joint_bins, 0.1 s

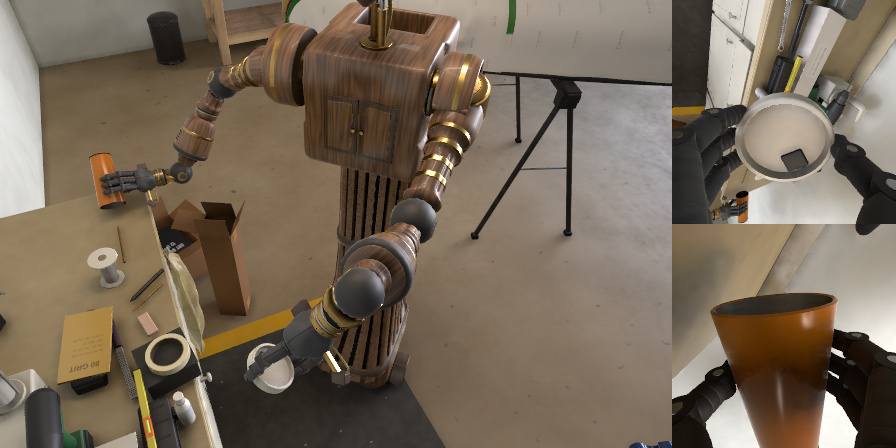R joints -45 54 70 97 56 -52, 239 -809 87, 70 -72 3, 43 44 79, 69, tips 0 -46 144, 23 42 146, 0 41 146, -23 39 147. L joints 66 -4 50 -150 95 -20, 759 72 376, 29 -54 -79, 76 -38 54, 78, tips 0 49 145, 23 -40 146, 0 -47 146, -23 -42 147. Torso joints 921. Camera 1135 326 1165, -66 -25 -70, -36 93 1

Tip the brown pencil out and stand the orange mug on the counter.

129 129 129 130 130 131 111 128 123 130 128 131 128 128 131 129 128 131 129 128 128 128 128 128 128 128 128 128 128 128 128 128 128 128 128 128 128 128 128
